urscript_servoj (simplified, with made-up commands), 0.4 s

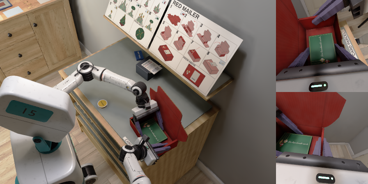R joints 121 31 -129 127 -143 65 -67, 554 -123 65, 83 5 -55, 6 -100 0, 9. L joints 94 27 -93 80 -67 63 -38, 538 -3 32, 3 -53 -85, -100 -6 0, 111. Torso joints 208. Base. Camera 188 -565 1190, 27 57 -78, 90 -44 -1
right: servoj([2.1203, 0.5407, -2.2511, 2.2123, -2.5025, 1.1410, -1.1624])
right: rq_move(237)
left: servoj([1.6465, 0.4661, -1.6262, 1.4020, -1.1718, 1.1015, -0.6598])
left: rq_move(35)
set_torso([0.208])
set_base([0.000, 0.000, 0.0000])

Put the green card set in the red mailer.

right: rq_move(242)
left: rq_move(5)
set_base([0.000, 0.000, 0.0001])
